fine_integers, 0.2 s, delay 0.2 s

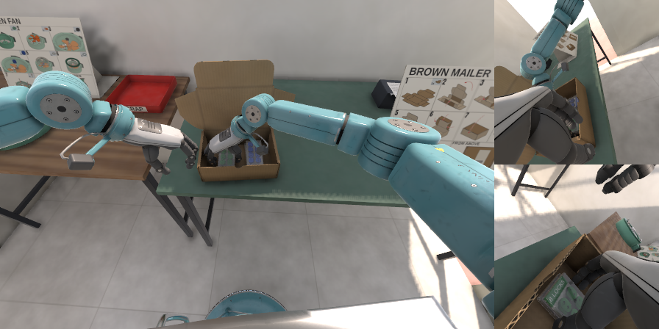R 554 28 30, 12 -3 -99, 3 100 -2, 60, tips 16 8 125, 21 84 126, 4 83 125. L 446 133 154, -3 -1 -100, -31 95 0, 37, tips 16 -22 124, 21 -73 125, 4 -74 125. Base. Camera 166 -7 513, 60 -6 -80, -9 -100 0
55416,2798,2975,437,30200,-394,6007,1572,816,12459,2130,8361,12564,413,8284,12517,44591,13324,15413,4869,-30757,104,3655,1561,-2206,12413,2067,-7314,12526,405,-7408,12519,0,0,0

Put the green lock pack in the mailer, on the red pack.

55417,2782,3463,438,30201,-390,6750,1469,555,12460,2127,8706,12556,411,8866,12518,44590,13324,15413,4868,-30758,104,4116,1532,-1918,12453,2067,-7450,12555,404,-7479,12515,5,-3,1
